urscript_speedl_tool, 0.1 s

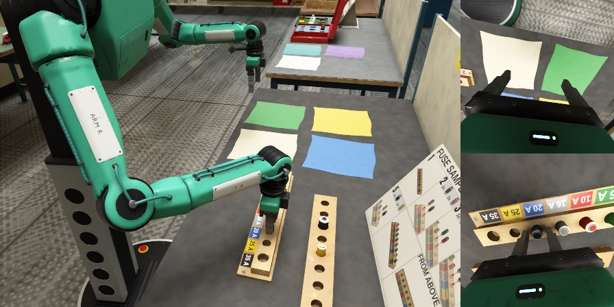R 95 699 720, 0 100 0, 27 0 96, 37. L 85 534 1358, 0 100 0, 27 0 96, 110. Base. Camera 1555, -1 54 84, 100 3 0

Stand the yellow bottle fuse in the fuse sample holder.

speedl(in_tool([-0.013, 0.004, -0.113, 0.08, 0.08, 0.00]), a=5) # right
rq_move(168) # right
speedl(in_tool([0.000, 0.000, 0.000, 0.00, 0.00, 0.00]), a=5) # left
rq_move(0) # left
set_base([0.000, 0.000, 0.00])
